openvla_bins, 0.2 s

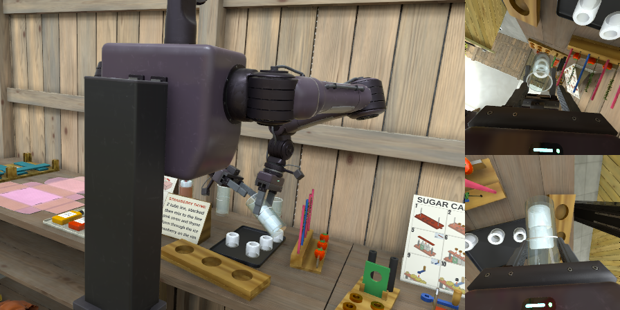R 92 177 1131, -30 95 -2, -48 -17 -86, 59. L 53 127 1173, 70 48 -52, 50 18 84, 62. Base. Camera 570, 7 -98 -19

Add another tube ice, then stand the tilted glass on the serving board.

122 135 119 142 125 144 109 114 118 138 128 128 128 144 128 128 128
